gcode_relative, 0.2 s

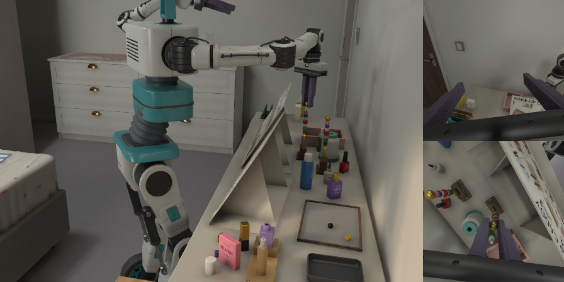R 581 -184 230, 0 0 -100, -21 98 0, 18. L 444 255 570, 89 -35 -29, -32 -94 14, 128. Base. Camera -429 -1552 640, 38 87 -33, 92 -40 1

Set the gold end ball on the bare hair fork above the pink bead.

T1 G91 G1 X2.8 Y6.2 Z-4.8 A-0.2 B0.1 C0.7 S0.1
